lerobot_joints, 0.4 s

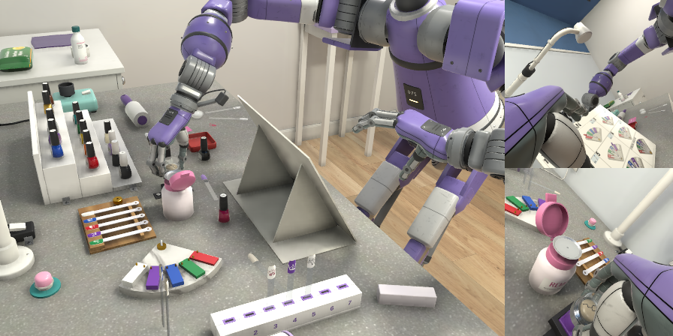R joints 132 47 -122 94 63 -36 53, 619 -209 66, 1 -1 -100, 98 21 1, 35, tips 16 21 124, 24 71 125, 6 71 125, -10 43 56. L joints 31 51 15 117 127 -74 -51, 385 192 210, 5 -68 -73, -22 70 -68, 96, tips 15 12 123, 21 -106 124, 4 -106 125, -13 -107 122. Torso joints 351. Base. Camera 1064 688 613, -53 -70 -48, -80 60 1
{"right_j1.pos": 132.1, "right_j2.pos": 47.2, "right_j3.pos": -122.5, "right_j4.pos": 94.1, "right_j5.pos": 63.1, "right_j6.pos": -36.5, "right_j7.pos": 53.0, "right_grip.pos": 36, "right_thumb_x.pos": 15.9, "right_thumb_y.pos": 21.3, "right_thumb_z.pos": 124.2, "right_index_x.pos": 24.0, "right_index_y.pos": 71.3, "right_index_z.pos": 125.3, "right_middle_x.pos": 6.5, "right_middle_y.pos": 71.3, "right_middle_z.pos": 125.2, "right_ring_x.pos": -9.9, "right_ring_y.pos": 42.8, "right_ring_z.pos": 55.6, "left_j1.pos": 30.7, "left_j2.pos": 50.6, "left_j3.pos": 15.2, "left_j4.pos": 117.3, "left_j5.pos": 127.2, "left_j6.pos": -74.1, "left_j7.pos": -51.5, "left_grip.pos": 100, "left_thumb_x.pos": 15.1, "left_thumb_y.pos": 12.0, "left_thumb_z.pos": 123.1, "left_index_x.pos": 21.1, "left_index_y.pos": -105.7, "left_index_z.pos": 124.2, "left_middle_x.pos": 4.0, "left_middle_y.pos": -106.2, "left_middle_z.pos": 125.3, "left_ring_x.pos": -12.5, "left_ring_y.pos": -106.9, "left_ring_z.pos": 121.6, "t1.pos": 351.5, "forward.pos": 0.0, "left.pos": 0.0, "turn_left.pos": 0.0}

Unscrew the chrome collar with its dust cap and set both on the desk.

{"right_j1.pos": 128.1, "right_j2.pos": 43.2, "right_j3.pos": -115.0, "right_j4.pos": 96.5, "right_j5.pos": 51.9, "right_j6.pos": -60.5, "right_j7.pos": 86.2, "right_grip.pos": 42, "right_thumb_x.pos": 15.7, "right_thumb_y.pos": 18.4, "right_thumb_z.pos": 124.5, "right_index_x.pos": 24.2, "right_index_y.pos": 74.3, "right_index_z.pos": 125.4, "right_middle_x.pos": 6.5, "right_middle_y.pos": 74.5, "right_middle_z.pos": 125.5, "right_ring_x.pos": -9.9, "right_ring_y.pos": 41.7, "right_ring_z.pos": 55.6, "left_j1.pos": 31.2, "left_j2.pos": 51.0, "left_j3.pos": 15.5, "left_j4.pos": 117.6, "left_j5.pos": 127.5, "left_j6.pos": -74.1, "left_j7.pos": -50.9, "left_grip.pos": 100, "left_thumb_x.pos": 15.1, "left_thumb_y.pos": 12.0, "left_thumb_z.pos": 123.1, "left_index_x.pos": 21.1, "left_index_y.pos": -105.7, "left_index_z.pos": 124.2, "left_middle_x.pos": 4.0, "left_middle_y.pos": -106.2, "left_middle_z.pos": 125.3, "left_ring_x.pos": -12.5, "left_ring_y.pos": -106.9, "left_ring_z.pos": 121.6, "t1.pos": 346.7, "forward.pos": 0.0, "left.pos": 0.2, "turn_left.pos": 0.0}
